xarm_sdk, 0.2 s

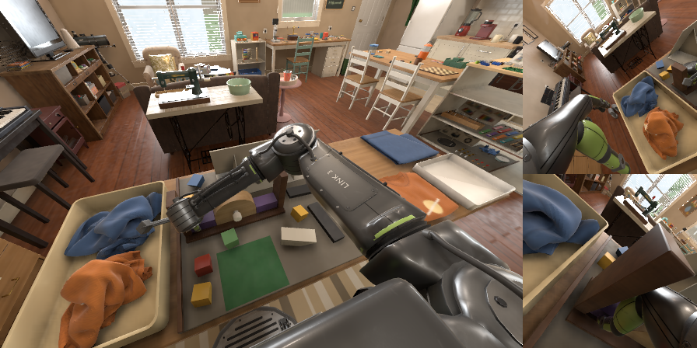R 469 77 834, 0 -1 -100, 100 0 0, 42, tips 15 19 125, 23 75 126, 6 76 124, -10 43 56, -22 42 51. L 296 415 1195, 0 0 -100, -100 0 0, 96, tips 15 12 123, 23 -106 124, 6 -106 125, -10 -40 66, -21 -39 60. Base. Head -20 45. Camera 98 -25 1383, 66 -24 -71, -34 -94 0
right.set_servo_cartesian([469.4, 77.2, 834.1, 179.7, 0.8, 90.0])
right.set_gripper_position(368)
right.move_thumb(15.3, 19.1, 124.6)
right.move_index(23.5, 75.4, 125.7)
right.move_middle(5.9, 76.0, 124.5)
right.move_ring(-9.9, 42.6, 55.7)
right.move_little(-22.2, 41.5, 50.8)
left.set_servo_cartesian([296.1, 415.2, 1195.4, 180.0, -0.1, -90.0])
left.set_gripper_position(850)
left.move_thumb(15.1, 12.3, 123.0)
left.move_index(23.3, -105.5, 124.3)
left.move_middle(6.2, -106.2, 125.3)
left.move_ring(-9.7, -40.1, 66.2)
left.move_little(-21.1, -38.9, 60.0)
base.move(0.0, 0.0, 0.0)
head.move(-20.0, 45.0)

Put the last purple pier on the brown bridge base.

right.set_servo_cartesian([469.4, 77.2, 833.6, 179.8, 0.8, 90.0])
right.set_gripper_position(422)
right.move_thumb(15.3, 15.6, 124.5)
right.move_index(23.4, 79.5, 125.7)
right.move_middle(5.9, 80.0, 124.4)
right.move_ring(-10.0, 42.8, 55.6)
right.move_little(-21.9, 41.5, 50.7)
left.set_servo_cartesian([296.4, 415.4, 1195.3, 180.0, 0.0, -90.1])
left.move_thumb(15.0, 12.0, 123.1)
left.move_index(22.6, -105.7, 124.2)
left.move_ring(-9.8, -40.4, 66.2)
left.move_little(-20.9, -38.9, 60.0)
base.move(0.0, 0.1, 0.0)
